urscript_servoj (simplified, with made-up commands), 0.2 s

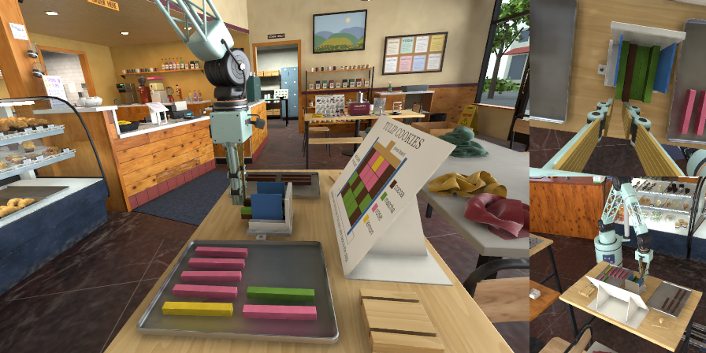R joints -24 34 107 0 39 58, 699 304 72, 0 0 -100, -56 -83 0, 21. Torso joints 58. Base. Camera 489 -356 367, 38 86 -33, 90 -42 -5
servoj([-0.4264, 0.6000, 1.8602, 0.0027, 0.6812, 1.0133])
rq_move(224)
set_torso([0.058])
set_base([0.000, 0.000, 0.0000])

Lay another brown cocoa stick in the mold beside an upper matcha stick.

servoj([-0.4206, 0.6018, 1.8565, 0.0005, 0.6790, 1.0092])
set_base([0.000, 0.000, 0.0002])
